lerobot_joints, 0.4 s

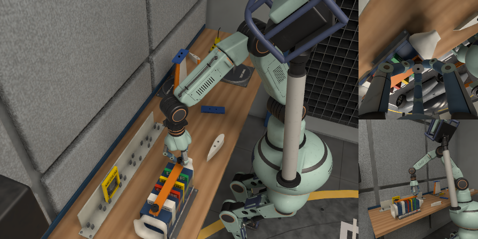R joints -49 16 104 -6 58 -149, 278 335 173, -8 -3 -100, -93 -36 9, 21, tips 0 -18 145, 15 9 145, -17 9 146. Torso joints 227. Base. Camera -34 1083 1148, 28 -67 -69, -92 -39 0
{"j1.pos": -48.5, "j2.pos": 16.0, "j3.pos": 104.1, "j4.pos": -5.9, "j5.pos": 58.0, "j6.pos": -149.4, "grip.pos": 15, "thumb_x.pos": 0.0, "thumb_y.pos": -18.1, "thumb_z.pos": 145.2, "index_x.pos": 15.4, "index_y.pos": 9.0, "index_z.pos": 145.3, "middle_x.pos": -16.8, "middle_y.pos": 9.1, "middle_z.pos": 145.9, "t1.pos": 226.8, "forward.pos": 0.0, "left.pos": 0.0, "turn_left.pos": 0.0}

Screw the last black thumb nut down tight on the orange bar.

{"j1.pos": -48.5, "j2.pos": 16.0, "j3.pos": 104.3, "j4.pos": -5.9, "j5.pos": 57.8, "j6.pos": -149.4, "grip.pos": 20, "thumb_x.pos": 0.0, "thumb_y.pos": -23.2, "thumb_z.pos": 146.0, "index_x.pos": 19.0, "index_y.pos": 11.1, "index_z.pos": 145.9, "middle_x.pos": -20.6, "middle_y.pos": 11.4, "middle_z.pos": 146.4, "t1.pos": 226.8, "forward.pos": 0.0, "left.pos": 0.1, "turn_left.pos": 0.0}
